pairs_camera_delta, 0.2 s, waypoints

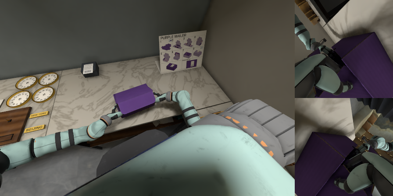R 25 -28 675, -62 -51 60, -74 62 -25, 0, tips 15 30 104, 22 44 105, 3 42 104. L -182 48 625, -11 -69 71, -99 0 -16, 2, tips 11 -29 105, 17 -44 106, 3 -42 103. Base. Head -26 57. Camera 664, 2 -52 -85

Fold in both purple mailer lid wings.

R: position x=-1 y=+0 z=+1 rotation rx=-0.2 ry=+0.1 rz=-0.3 grip=+1 thumb thumb_x=+0 thumb_y=+0 thumb_z=+0 index index_x=+0 index_y=+2 index_z=+0 middle middle_x=+0 middle_y=+2 middle_z=+1 | L: position x=+0 y=+0 z=+2 rotation rx=-0.6 ry=-0.1 rz=+0.5 grip=-1 thumb thumb_x=+0 thumb_y=-2 thumb_z=-1 index index_x=+0 index_y=-3 index_z=+0 middle middle_x=+0 middle_y=-1 middle_z=+0 | base forward=+0 left=+0 turn_left=+0.0 | head pan=+0.1 tilt=+0.0
